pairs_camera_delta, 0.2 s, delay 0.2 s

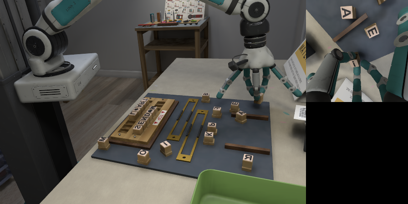R 325 -27 762, 19 91 37, 36 -41 84, 20, tips 0 -18 146, 109 -35 132, 10 13 146, -11 15 147, -107 -35 134. Base. Camera 408, -10 -89 -45

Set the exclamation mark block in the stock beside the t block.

position x=-63 y=-35 z=-1 rotation rx=-0.4 ry=+11.8 rz=+5.4 grip=-3 thumb thumb_x=+0 thumb_y=+2 thumb_z=-1 index index_x=+0 index_y=+0 index_z=+0 middle middle_x=+0 middle_y=+0 middle_z=+0 ring ring_x=+1 ring_y=-2 ring_z=-1 little little_x=-3 little_y=-2 little_z=-3
